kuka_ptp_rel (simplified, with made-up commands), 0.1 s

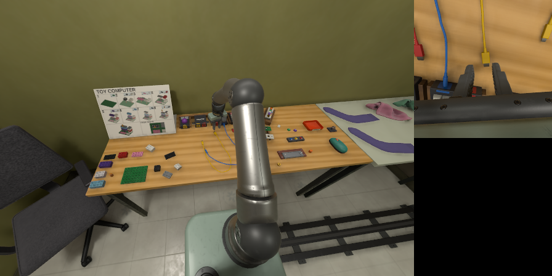R joints 2 48 5 82 -4 49 -14, 647 10 67, 0 1 -100, -31 95 0, 28. Torso joints 502. Base. Head -6 50. Camera 9 142 729, 64 -7 -77, -10 -99 0

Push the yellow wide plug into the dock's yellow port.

PTP_REL {A1 -0.02, A2 -0.07, A3 0.04, A4 0.23, A5 -0.10, A6 -0.28, A7 -0.18}
